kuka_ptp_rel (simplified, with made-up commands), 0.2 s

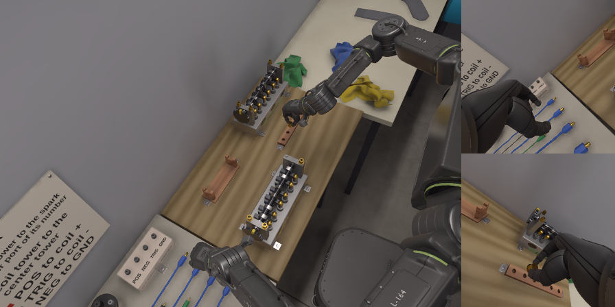R joints 71 45 -96 112 31 -78 96, 515 -163 152, 1 0 -100, 96 -28 1, 3, tips 13 27 104, 13 48 106, 5 38 52, -9 36 47, -18 35 43. L joints 112 76 -134 102 70 -32 32, 523 400 210, 1 0 -100, -100 10 -1, 20, tips 13 -17 104, 13 -62 105, 6 -36 62, -9 -34 56, -18 -33 50. Torso joints 865. Base. Camera 275 560 1108, 33 -45 -83, -88 -46 -10

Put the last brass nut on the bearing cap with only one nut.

R: PTP_REL {A1 8.08, A2 -4.42, A3 -7.06, A4 2.95, A5 3.22, A6 1.47, A7 1.90}
R: GRIP(0.0)
L: GRIP(20.1)
